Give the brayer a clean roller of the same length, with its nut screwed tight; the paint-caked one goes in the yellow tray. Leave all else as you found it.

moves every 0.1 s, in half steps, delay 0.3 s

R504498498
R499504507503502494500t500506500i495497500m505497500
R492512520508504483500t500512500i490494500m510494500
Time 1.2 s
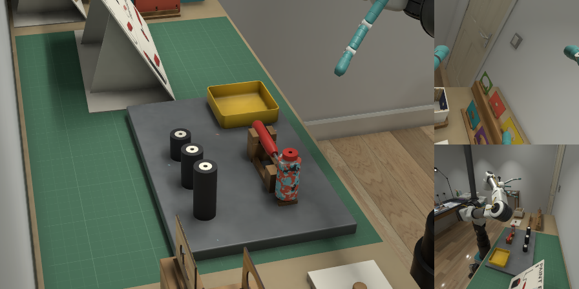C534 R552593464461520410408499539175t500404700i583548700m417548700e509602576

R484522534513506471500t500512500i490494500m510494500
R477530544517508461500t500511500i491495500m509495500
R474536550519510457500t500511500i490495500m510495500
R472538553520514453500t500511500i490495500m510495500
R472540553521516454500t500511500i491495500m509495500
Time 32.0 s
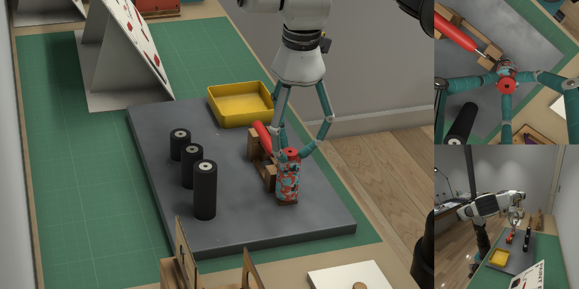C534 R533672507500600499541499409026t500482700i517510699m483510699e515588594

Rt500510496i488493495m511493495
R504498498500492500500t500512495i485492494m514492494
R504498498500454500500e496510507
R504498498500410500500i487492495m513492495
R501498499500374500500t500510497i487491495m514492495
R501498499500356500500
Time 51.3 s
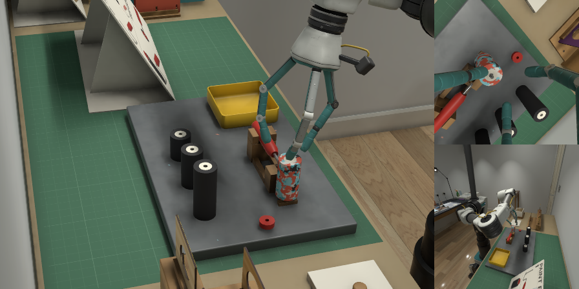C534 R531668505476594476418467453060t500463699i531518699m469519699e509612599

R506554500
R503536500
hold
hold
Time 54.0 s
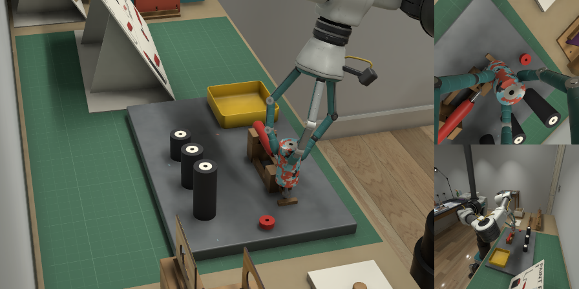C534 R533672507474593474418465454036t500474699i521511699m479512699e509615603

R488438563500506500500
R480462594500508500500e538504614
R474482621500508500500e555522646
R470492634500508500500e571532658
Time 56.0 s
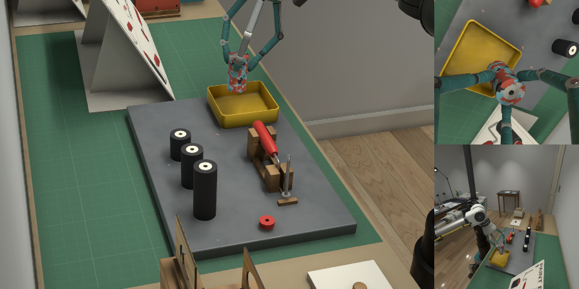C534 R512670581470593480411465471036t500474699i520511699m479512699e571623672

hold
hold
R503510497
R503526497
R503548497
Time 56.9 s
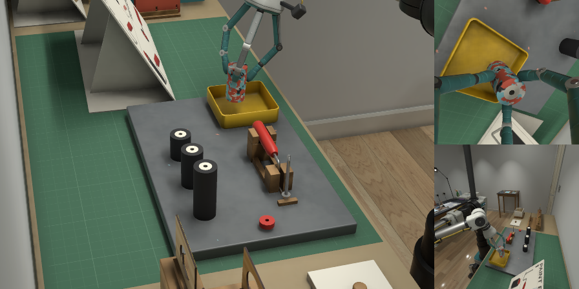C534 R512677581469593480411465472036t500474699i521512699m479512699e574623673

hold
hold
Ri486495496m513492496
hold
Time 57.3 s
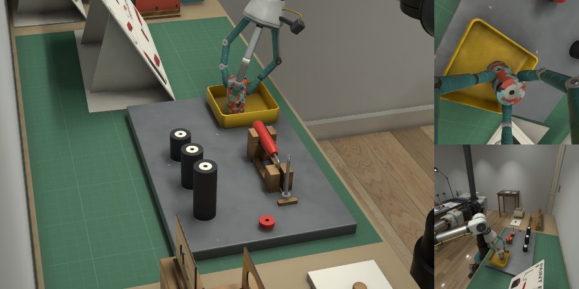C534 R512684581469593480411465472036t500474699i521512699m479512699e575623673

hold
R501500499t500504499i493497498m507496498
Rt500499500i500499500m501500500
Ri501500500m500501500
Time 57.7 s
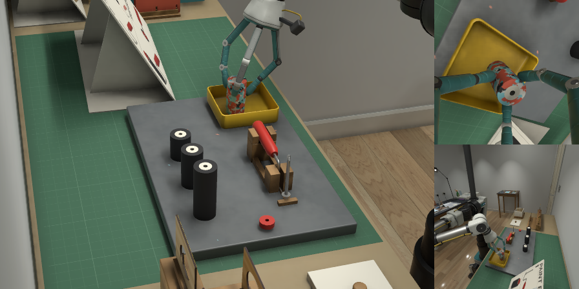C534 R512684581469593480411465472036t500475698i520513699m479513699e576623673

R503496497t500498500i501500500m499501500
R503478497t500498500i501501500m498501500
R503458497t500497500i502501500m498501500
R501430496499504499500t500491501i508505500m492504500
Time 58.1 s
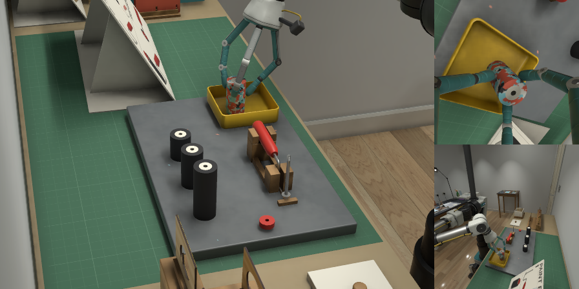C534 R512684581470593480411465472040t500474699i522513699m478514699e576623673

R498414487497506500500i508504500m492504500
R491422463497510500500m493503500
R481444435496512499500t500498500i503501500
R471468403496516499500e371502444
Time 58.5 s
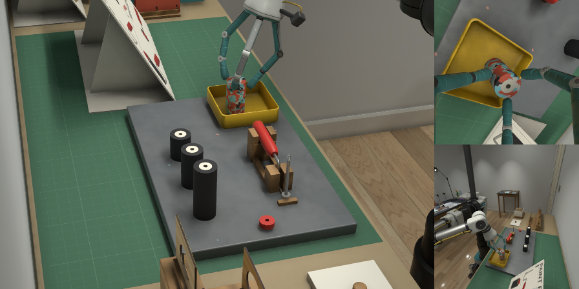C534 R512678581470593480410465473052t500467699i527516699m473517699e575623673

R460484379496518499500e352502426
R457492365494518500500e347496405
R455496358494518500500e354494395
R455496355494518500500
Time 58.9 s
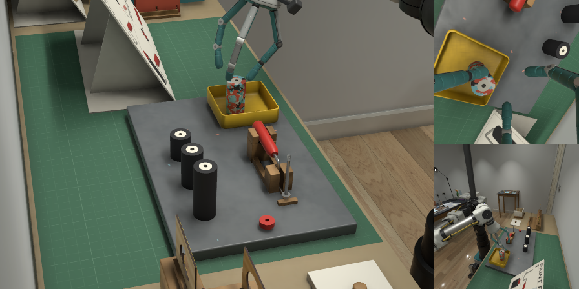C534 R509670571469593480408465480061t500463699i532518699m468519699e562624668

R455496355493518502500
R455498355493518502500
R457498357492518500500
R460500365492518500500
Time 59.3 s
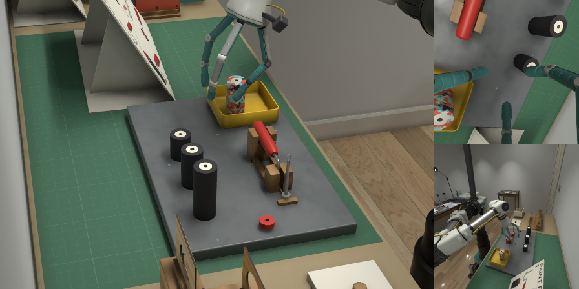C534 R501669550468593481407465490061t500463699i532518699m468519699e537623652

R464502378494516500500
R474512409494514500500
R483520440496510502500
R494518469496506502500
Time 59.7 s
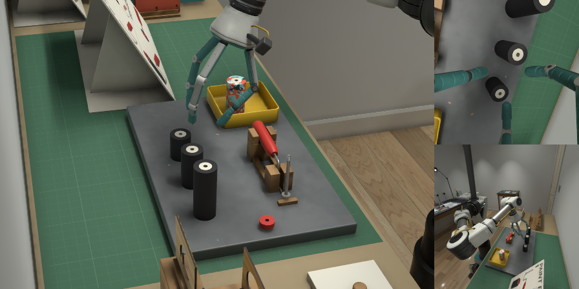C534 R494669529466592480406466500061t500463699i532518699m468519699e521622631

hold
hold
R503500497
hold
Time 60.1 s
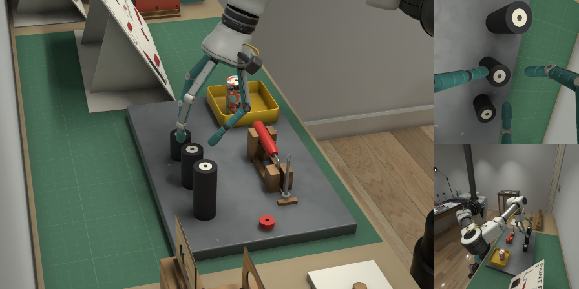C534 R491672519465592481406466506061t500463699i532518699m468519699e515623620

hold
R501512499t500503500i497498500m503498500
R503526497t500508499i490494498m510494498e503508508
R504548498t500503499i496498499m504498499
R504560498t500498500i502501500m498501500
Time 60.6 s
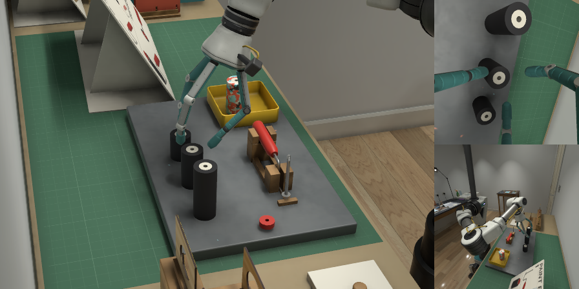C534 R491673519465591480406465506061t500463699i532518699m468519699e514624620

R504560498
R504550498
R504530498
hold
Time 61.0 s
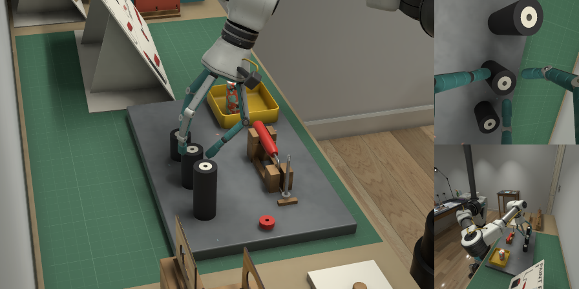C534 R491680519465592480406465506053t500466699i528516699m472516699e515626620

R501504499
hold
hold
hold
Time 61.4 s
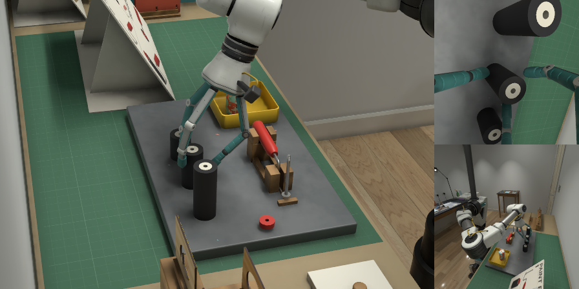C534 R491685519465591480406465506057t500465699i530517699m470517699e515629621

Rt500502500i498499500m502499500
Rt500504500i496498500m504498500
Rt500504500
Rt500504500i496498500m503498500
Rt500504500i496498500m503498500
Rt500504500m503498500
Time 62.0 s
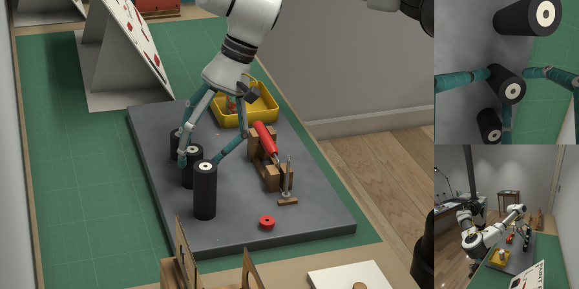C534 R491685519465591480406465506051t500468699i527516699m473516699e515629621

Rt500504500i497498500m503498500
Rt500499500i497498500m503498500
Ri497498500m503498500
Ri501500500m503498500
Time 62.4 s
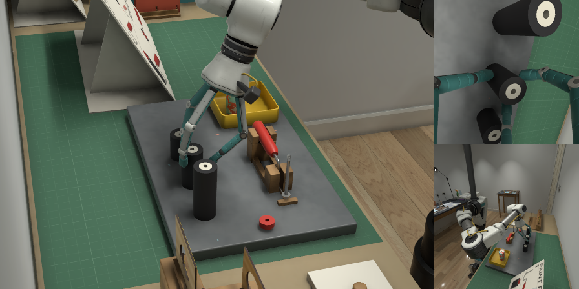C534 R491685519465591480406465506042t500472699i523514699m476514699e515629621

Rt500502500i498499500m501500500
Rt500506499i493496498m506497498
Rt500510498i487493497m512494497
Rt500511497i486492496m514492496
R504494498
R503480500
R501458499
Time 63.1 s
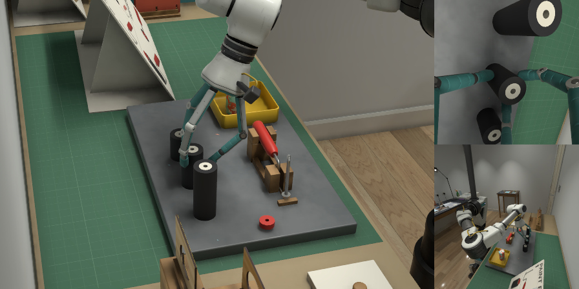C534 R491685519465591480406465506038t500473699i522512699m479512699e515629621

R501422499500496500500i487493496
R503392497501490499500
R510372495503484497500
R521366495503480497500
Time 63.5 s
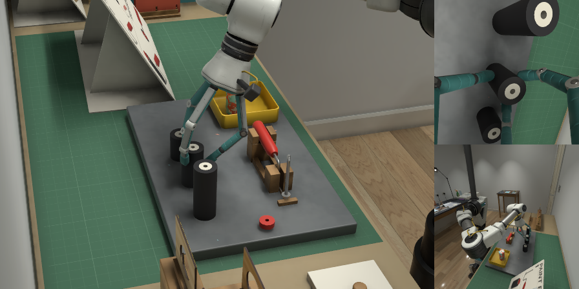C534 R491683519465592480406466506037t500474699i521512699m479512699e515628621

R549382486503476497500
R579406478503476497500
R608442470503476497500
R625468464503478497500e489474465
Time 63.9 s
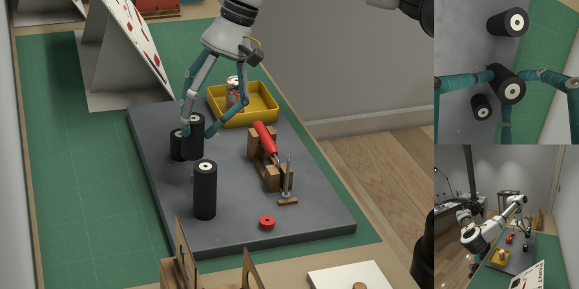C534 R491666518467592479406467500037t500474699i521512699m479512699e515621620

R629486465503480497500e489476462
R621494468503482497500
R594504476501486499500
R566512483501488499500
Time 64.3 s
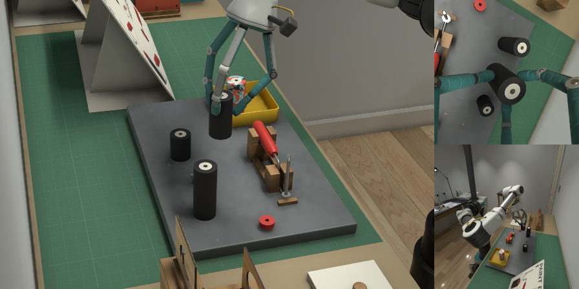C534 R505655515471593476406468488037t500474699i521512699m479512699e513614615

R537512491
hold
hold
hold
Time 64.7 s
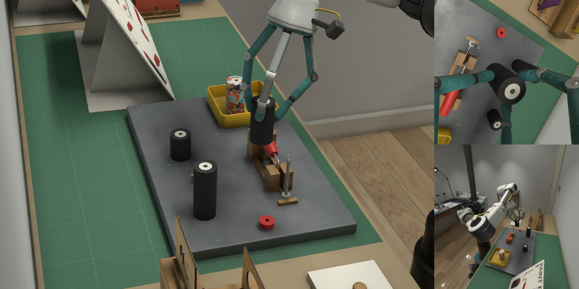C534 R521655510474593474407468479037t500474699i521512699m479512699e511612609

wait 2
R518498492
R534498488
R550498482
R557500477500500503500
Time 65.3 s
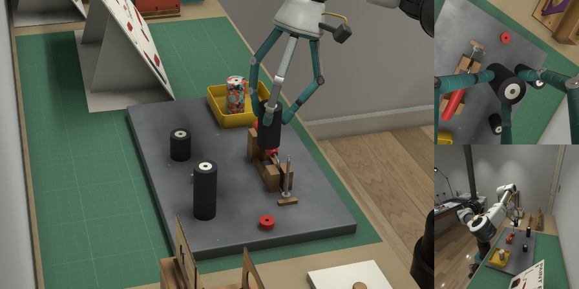C534 R523656510475593474408469478037t500474699i521512699m479512699e511612608

R548508482
R534516488
R517516494
R508512497
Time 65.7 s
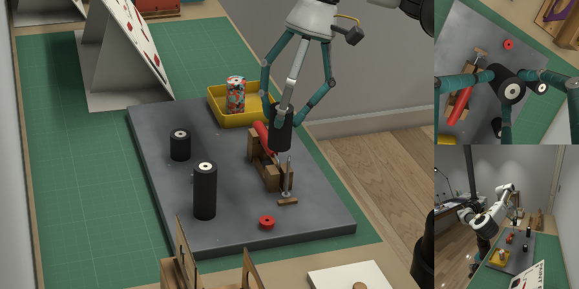C534 R529657508475593474408469478037t500474699i521512699m479512699e510610604

R504510498
R504510498
R504510498
R501510499
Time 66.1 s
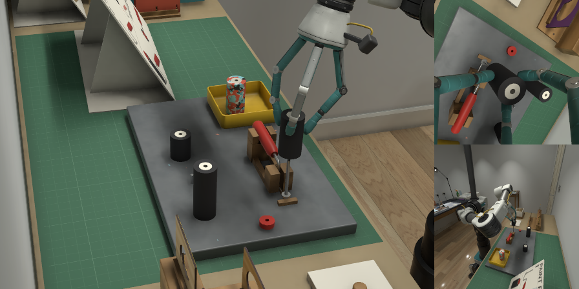C534 R532659507474593474408468478037t500474699i521512699m479512699e509610600

R501508499
hold
hold
hold
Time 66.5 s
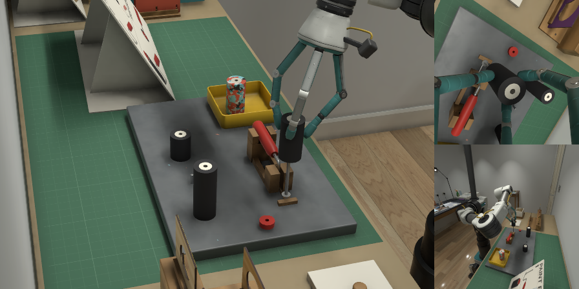C534 R533661507474593474408468478037t500474699i521512699m479512699e509612600

hold
R504512498
R504528498
R506552500
R506568500
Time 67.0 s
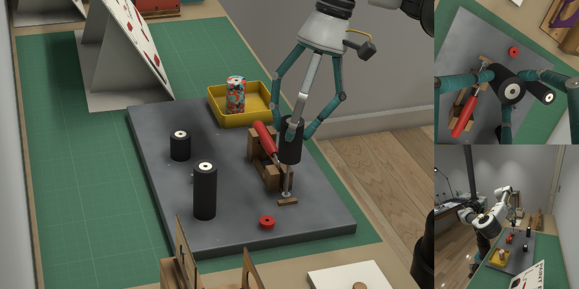C534 R532662507474593474408468478037t500474699i521512699m479512699e509612601

R506580500
R506580500
R506568500
R506550500
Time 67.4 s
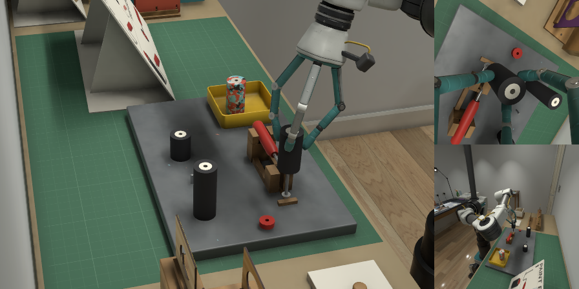C534 R533668507474593474408468478037t500474699i521512699m479512699e509616601

R504530498
hold
hold
hold
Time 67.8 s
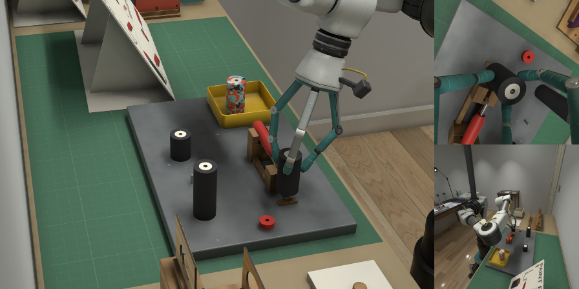C534 R533679507474593474408468478037t500474699i521512699m479512699e508623601

hold
Rt500504499i493496498m507497498
R501498499500498500500t500499500i500500501m500500501
Ri501500500m499500500
R501496499500500500500t500499500i501501500m499501500
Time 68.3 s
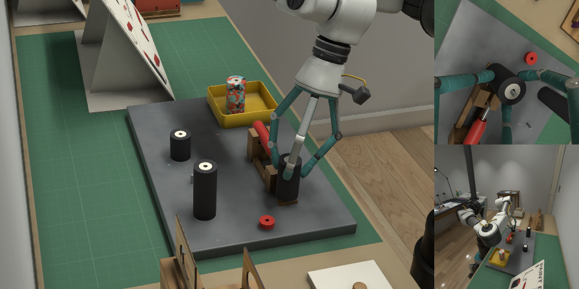C534 R533682507474593474408468478037t500474699i521512699m479512699e508624602

R504480498t500498500i502501499m498501499
R503456497t500497500i502501500m498501500e503470503
R500428494506498497500t500495500i506503500m494503500
R495412487510494493500
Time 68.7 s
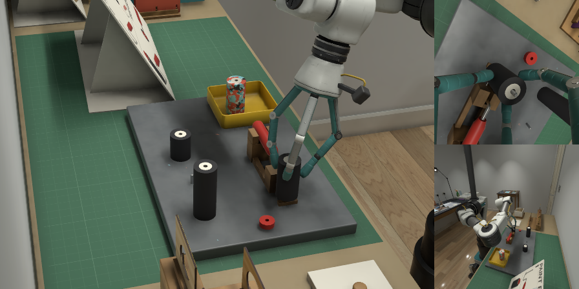C534 R533681507474593474408468477041t500472699i523513700m478513699e508624602

R482422461517492488500
R464448433521490484500m498501500
R452490408526486481500t500500501
R445528398529484478500
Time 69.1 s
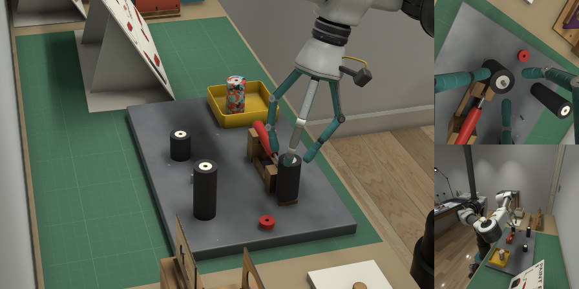C534 R532672506476594476408471475052t500467699i528516699m472516699e508618600

R454568415528482477500
R467596441526484478500
R482598469521486481500
R493582485515490487500
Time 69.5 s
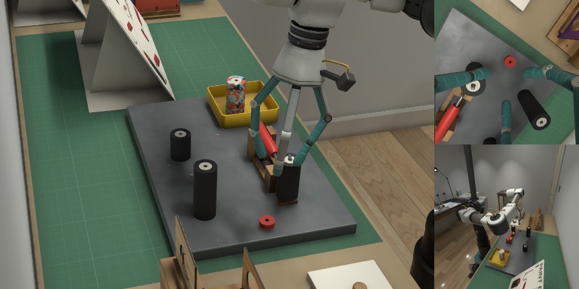C534 R526670494488599488407485466054t500466700i529516699m471516699e507616586

R500552494
hold
hold
hold
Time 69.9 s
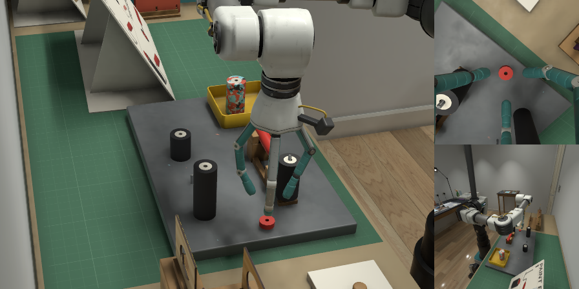C534 R523684489499600499409499458054t500467700i529516699m471516699e506623576

hold
R501498499
R501500499t500503500i498499500m502499500
R501508499t500506500i496498500m504498500
R501520499501500499500i496498500
R501534499i496498500m504498500
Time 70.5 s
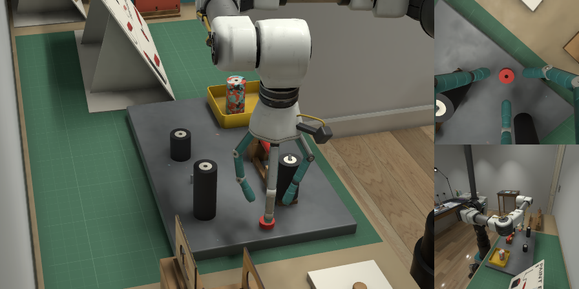C534 R523687489500600500410500457054t500467700i529516699m471516699e506625575

R503544497t500505499i494497499m506497499
R503544497t500501500i499499500m501500500
R504536498
R503522500m498501501
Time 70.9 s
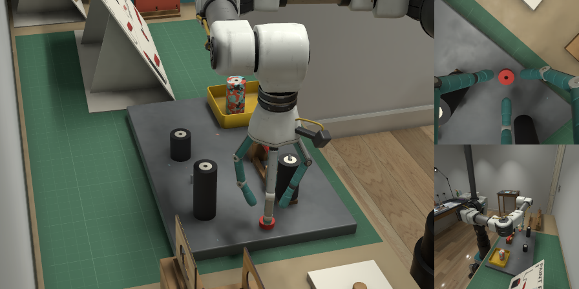C534 R523689489500600500410500457044t500472700i525514699m475514699e506627575

R503512500t500499500
hold
hold
hold
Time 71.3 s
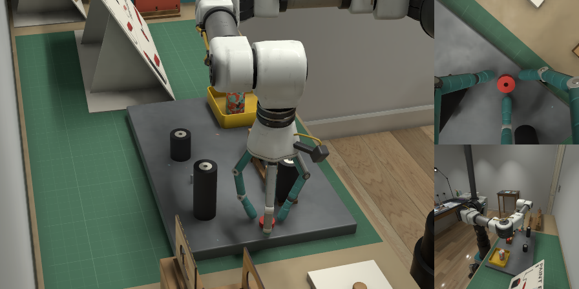C534 R523695489500600501410501457041t500474700i523513699m476514699e506630575

hold
Rt500506500i495498500m505497500
Rt500511500i491495500m510494500
Rt500511500i490495500m510494500
Rt500504499i495497499m506497499
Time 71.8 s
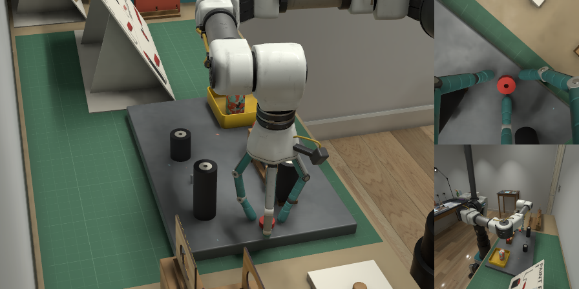C534 R523696489500600501410500457041t500473700i523513699m476514700e506630575

Rt500507497i490494496m510494496
Rt500510496i486492494m514492494
R503488497500498500500i487493495
R503472497500496500500
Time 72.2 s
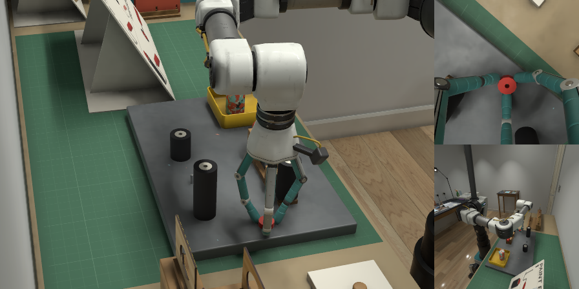C534 R523696489500600501410500457024t500482699i516509700m484509700e506630575

R503444497500488500500
R503416500500478500500
R504392501500466500500
R504378507500460500500e502432507
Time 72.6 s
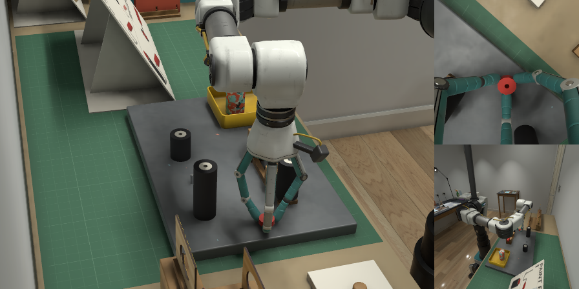C534 R523694489500600501410500456021t500483699i515509699m485508699e506630575

R508380518500456500500e505416521
R512394539500454500500e507418539
R517420560500454500500
R520450577500458500500
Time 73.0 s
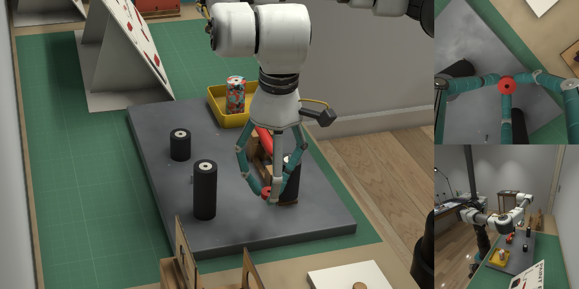C534 R523679490500600500419500442021t500483699i515509699m485508699e506622575

R519478573500464500500
R516498559500472500500
R512508536500480500500
R508508518
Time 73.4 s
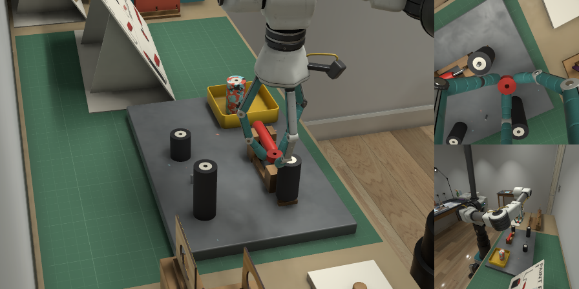C534 R525667499500600500435500424021t500483699i515509699m485508699e507612582

hold
hold
hold
R520500505503500500500i488492495
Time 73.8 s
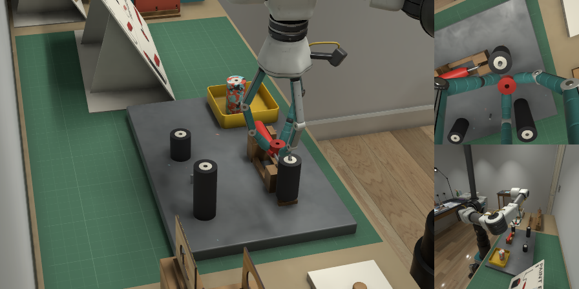C534 R527667505500600499443499418021t500483699i515509699m485508699e507613589

R536502509
R541510512
R536514509
R524516506
R513514501
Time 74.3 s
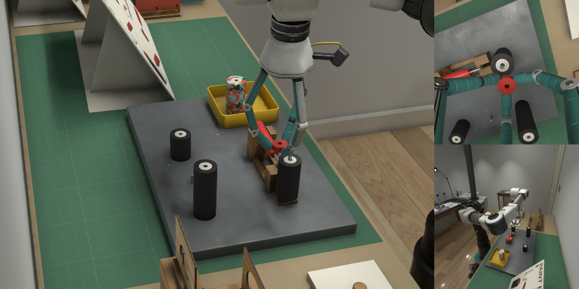C534 R529668506500600500443500418021t500483699i515508699m485508699e507613589

R508510500
R504510498
R503510500
R501512499500508500500
